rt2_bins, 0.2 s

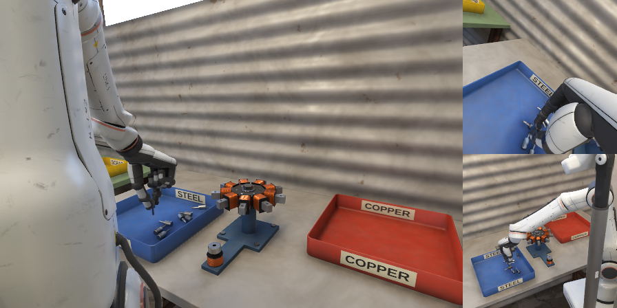R 390 447 102, 0 0 -100, 94 34 0, 0, tips 21 51 176, 23 81 178, 9 63 89, -14 60 80, -31 59 72. Base. Camera 33 -207 414, 71 66 -24, 67 -74 -3

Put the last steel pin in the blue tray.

0 126 131 103 129 128 109 254 128 128 128 128 128 128 128 128 128 128 128 128 128 128 128 128 128 128
